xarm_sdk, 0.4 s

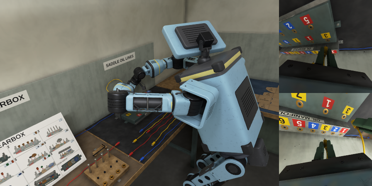R 654 77 141, 45 29 -85, -50 87 3, 11. L 584 166 107, 44 -29 -85, 50 86 -4, 11. Base. Camera -248 944 760, 60 -67 -44, -77 -63 -8
right.set_servo_cartesian([653.8, 77.2, 141.3, 177.7, 32.1, -151.5])
right.set_gripper_position(89)
left.set_servo_cartesian([583.7, 166.3, 107.2, -177.6, 31.6, 151.2])
left.set_gripper_position(89)
base.move(0.0, 0.0, 0.0)

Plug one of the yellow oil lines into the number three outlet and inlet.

right.set_servo_cartesian([661.6, 80.3, 119.0, 179.5, 35.1, -150.5])
right.set_gripper_position(0)
left.set_servo_cartesian([591.4, 162.3, 77.4, -179.1, 34.2, 150.4])
left.set_gripper_position(0)
base.move(0.0, 0.1, 0.0)
